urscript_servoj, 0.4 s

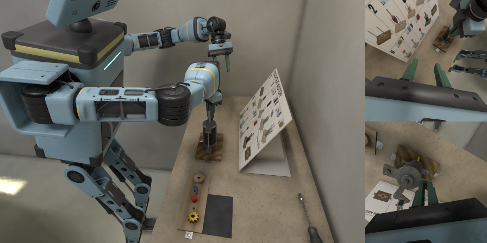R joints 96 -2 -91 73 -98 86 -134, 464 80 149, 0 0 -100, -49 87 0, 9. L joints 85 55 -57 91 -80 84 -44, 528 277 270, 12 -50 -86, -97 -22 0, 43. Torso joints 487. Base. Camera 455 -745 695, -11 81 -57, 99 8 -9
servoj([1.6811, -0.0360, -1.5932, 1.2739, -1.7089, 1.5063, -2.3370]) # right
rq_move(234) # right
servoj([1.4766, 0.9561, -0.9971, 1.5870, -1.4002, 1.4640, -0.7680]) # left
rq_move(156) # left
set_torso([0.487])
set_base([0.000, 0.000, 0.0000])

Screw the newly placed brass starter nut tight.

servoj([1.6667, -0.0396, -1.5729, 1.2647, -1.7309, 1.5234, -1.7025]) # right
rq_move(255) # right
servoj([1.4769, 0.9552, -0.9974, 1.5849, -1.4003, 1.4642, -0.7691]) # left
